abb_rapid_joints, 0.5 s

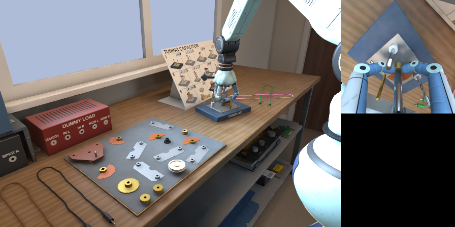R joints 25 41 96 5 36 55, 463 -223 846, -1 0 -100, 11 -99 0, 15, tips 0 -16 132, 14 8 132, -12 7 132. Torso joints 286. Base. Camera -57 641 1234, 64 -65 -40, -72 -69 -3
MoveAbsJ [24.6,41.3,96.4,4.9,36.2,55.2], vmax, fine, tool0;
g_MoveTo 14.6;
Set_thumb [0.0,-15.7,132.1];
Set_index [14.1,7.7,131.7];
Set_middle [-12.3,7.1,131.6];
Set_torso [286.2];
Set_base [0.0,0.0,0.0];

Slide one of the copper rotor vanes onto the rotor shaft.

g_MoveTo 24.6;
Set_thumb [0.0,-20.4,132.3];
Set_index [18.6,9.8,132.0];
Set_middle [-16.8,10.3,132.0];
Set_base [-0.1,-0.1,0.0];
